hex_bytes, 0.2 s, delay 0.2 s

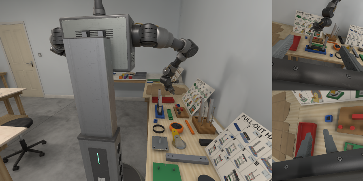R 354 413 1125, 50 72 49, 24 42 -87, 28. L -210 165 1172, 98 16 -13, -13 0 -99, 110. Base. Camera 1353, -1 33 95, 100 2 0

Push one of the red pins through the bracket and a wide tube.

83B8A185695180A567BFB800800800800800800000800800800
